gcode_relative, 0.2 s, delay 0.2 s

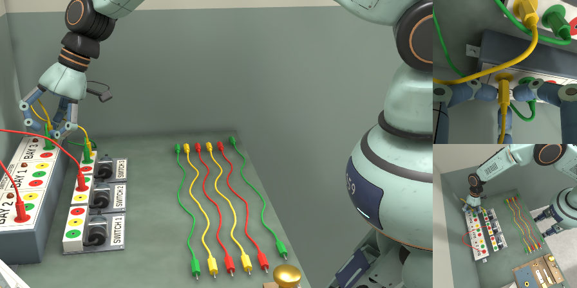R 660 -206 82, 44 17 -88, 16 95 27, 22, tips 0 -19 132, 16 10 132, -17 10 132. Base. Camera 455 749 483, -14 -90 -42, -99 15 0

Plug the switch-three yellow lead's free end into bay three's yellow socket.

G91 G1 X-2.2 Y-0.4 Z2.7 A-5.8 B2.4 C-4.5 S15.7
M100 (thumb) 0.0 0.9 -0.1
M100 (index) -1.3 0.1 0.5
M100 (middle) 2.1 -0.7 0.5
